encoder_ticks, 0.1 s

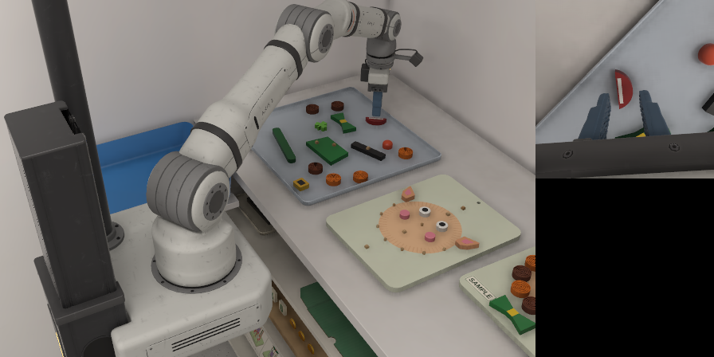R joints -29 64 50 0 66 67, 696 359 892, 0 0 -100, -62 -79 0, 32. Torso joints 521. Base. Camera -240 -937 1808, 35 73 -58, 89 -45 -3
1714,2779,2614,2051,2798,2815,32,521,0,0,2048

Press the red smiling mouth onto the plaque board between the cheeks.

1714,2788,2613,2051,2789,2814,32,521,0,0,2048
